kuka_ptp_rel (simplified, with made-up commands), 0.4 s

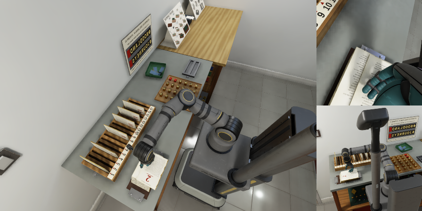R joints 9 67 88 95 113 -91 18, 384 307 94, 22 49 -84, -32 -78 -54, 22, tips 13 22 105, 17 57 105, 4 57 105. Torso joints 573. Base. Camera 206 451 887, 28 -52 -81, -90 -43 -4

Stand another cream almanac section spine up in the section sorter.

PTP_REL {A1 16.21, A2 -1.02, A3 11.09, A4 29.87, A5 -9.75, A6 16.56, A7 24.69}
SET_torso({t1 1.1})
